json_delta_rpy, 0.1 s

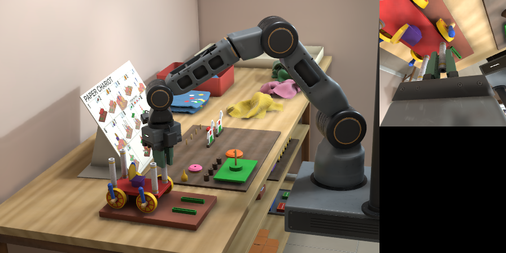R 507 212 134, 0 0 -100, -53 -85 0, 15. Base. Camera -94 1675 815, 31 -88 -35, -95 -32 -5

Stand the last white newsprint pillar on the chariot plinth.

{"arm": {"grip": 0.27}}
